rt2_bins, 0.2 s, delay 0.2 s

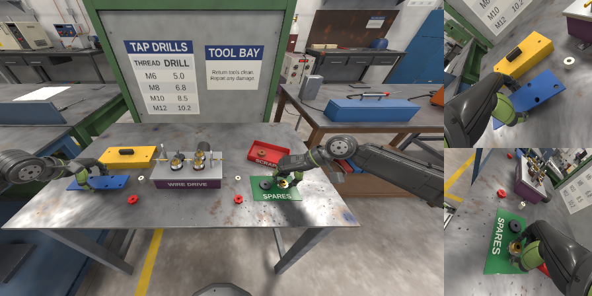R 449 -227 860, 1 0 -100, 34 94 0, 20, tips 15 22 124, 14 71 125, 7 44 71, -10 40 63, -21 39 57. L 449 456 870, 1 -1 -100, -100 -2 -1, 52, tips 15 -13 124, 24 -80 125, 6 -80 126, -10 -43 56, -22 -41 51. Base. Head 0 40. Camera 107 1 1319, 77 0 -64, 0 -100 0

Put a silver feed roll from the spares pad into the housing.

0 128 129 139 128 128 128 240 128 126 129 127 130 129 128 128 126 128 128 127 127 128 127 128 128 128 128 128 128 156 128 128 128 128 128 128 128 128 128 128 128 128 128 128 128 128 128 128 128 128
